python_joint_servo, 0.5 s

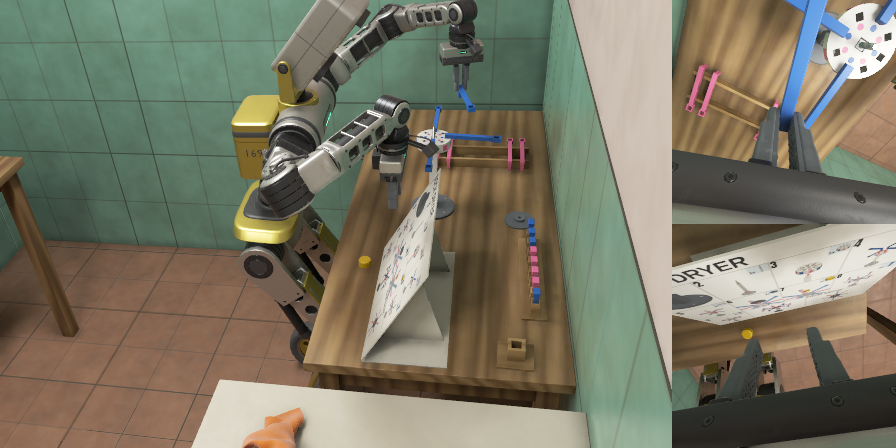R joints 148 69 -120 125 -60 99 55, 305 -276 317, 0 0 -100, -3 -100 0, 46. L joints 117 49 -93 92 109 -107 -31, 444 250 344, 0 0 -100, -98 -22 0, 11. Torso joints 355. Base. Camera 437 -1565 1165, -17 80 -58, 99 15 -8
right.servo_j([2.588, 1.204, -2.098, 2.190, -1.045, 1.735, 0.965])
right.gripper.move(0.046)
left.servo_j([2.041, 0.848, -1.618, 1.606, 1.899, -1.863, -0.549])
left.gripper.move(0.011)
torso.move(0.355)
base.move(0.000, 0.000, 0.000)

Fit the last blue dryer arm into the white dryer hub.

right.servo_j([2.586, 1.205, -2.099, 2.192, -1.047, 1.733, 0.966])
left.servo_j([2.190, 0.799, -1.625, 1.800, 2.092, -1.839, -1.235])
left.gripper.move(0.000)
torso.move(0.356)
